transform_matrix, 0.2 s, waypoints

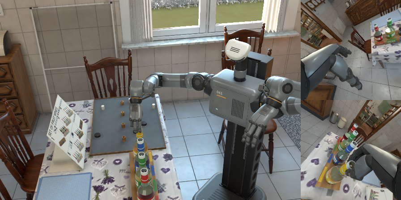R 534 -302 255, 1 1 -100, 82 57 1, 22, tips 16 25 123, 25 64 124, 6 64 124, -14 43 56. L 460 298 459, 1 -1 -100, -99 17 -1, 96, tips 17 13 122, 29 -106 123, 6 -107 125, -18 -107 121. Base. Camera 1532 725 1321, -62 -58 -53, -66 75 -4
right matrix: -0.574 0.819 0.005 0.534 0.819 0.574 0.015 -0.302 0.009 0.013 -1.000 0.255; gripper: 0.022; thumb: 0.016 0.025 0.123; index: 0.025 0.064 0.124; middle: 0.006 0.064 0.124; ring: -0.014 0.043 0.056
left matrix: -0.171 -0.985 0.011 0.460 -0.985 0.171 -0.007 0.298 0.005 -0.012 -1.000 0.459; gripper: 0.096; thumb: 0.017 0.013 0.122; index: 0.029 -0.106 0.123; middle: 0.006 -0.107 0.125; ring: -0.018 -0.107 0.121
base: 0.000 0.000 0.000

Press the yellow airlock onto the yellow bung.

right matrix: -0.574 0.819 0.001 0.535 0.818 0.574 0.015 -0.302 0.012 0.010 -1.000 0.254; gripper: 0.007; thumb: 0.018 0.043 0.118; index: 0.025 0.054 0.122; middle: 0.006 0.055 0.121; ring: -0.013 0.042 0.056
left matrix: -0.172 -0.985 0.011 0.461 -0.985 0.171 -0.007 0.298 0.005 -0.012 -1.000 0.459
